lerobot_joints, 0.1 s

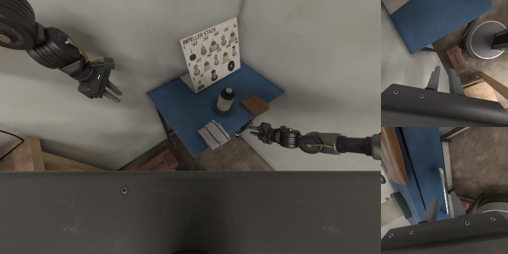R joints 56 67 -116 103 10 -10 -28, 460 -364 752, 56 42 -71, -53 -49 -70, 31. L joints 118 54 -111 127 -67 9 -110, 459 287 1052, 15 -21 -97, -99 6 -16, 22. Torso joints 763. Base. Head 0 62. Camera 115 0 1440, 47 0 -88, 0 -100 0
{"right_j1.pos": 56.2, "right_j2.pos": 66.7, "right_j3.pos": -116.1, "right_j4.pos": 102.6, "right_j5.pos": 9.9, "right_j6.pos": -10.1, "right_j7.pos": -27.6, "right_grip.pos": 28, "left_j1.pos": 117.6, "left_j2.pos": 53.6, "left_j3.pos": -111.3, "left_j4.pos": 126.7, "left_j5.pos": -67.1, "left_j6.pos": 9.2, "left_j7.pos": -110.4, "left_grip.pos": 20, "t1.pos": 763.1, "forward.pos": 0.0, "left.pos": 0.0, "turn_left.pos": 0.0, "pan.pos": -0.1, "tilt.pos": 61.9}

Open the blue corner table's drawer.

{"right_j1.pos": 54.5, "right_j2.pos": 64.9, "right_j3.pos": -115.2, "right_j4.pos": 100.8, "right_j5.pos": 11.3, "right_j6.pos": -10.2, "right_j7.pos": -23.6, "right_grip.pos": 28, "left_j1.pos": 117.6, "left_j2.pos": 53.6, "left_j3.pos": -111.3, "left_j4.pos": 126.8, "left_j5.pos": -67.2, "left_j6.pos": 9.2, "left_j7.pos": -110.4, "left_grip.pos": 20, "t1.pos": 763.2, "forward.pos": 0.0, "left.pos": 0.0, "turn_left.pos": 0.0, "pan.pos": 0.0, "tilt.pos": 61.9}
